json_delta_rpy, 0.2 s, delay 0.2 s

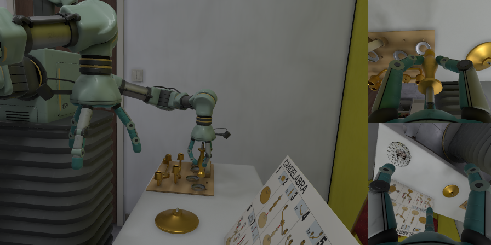R 329 -329 309, 0 0 -100, 0 100 0, 142, tips 0 -82 147, 71 41 147, -71 41 147. L 530 184 133, 0 0 -100, 47 -88 -1, 28, tips 0 23 146, 19 -11 146, -18 -10 146. Base. Camera 551 -845 464, -9 98 -17, 99 10 4

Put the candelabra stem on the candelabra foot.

{"left": {"position": {"x": -7.7, "y": -27.9, "z": 3.6}, "rotation": {"roll": 0.0, "pitch": 0.0, "yaw": 7.9}, "grip": 0.09}}
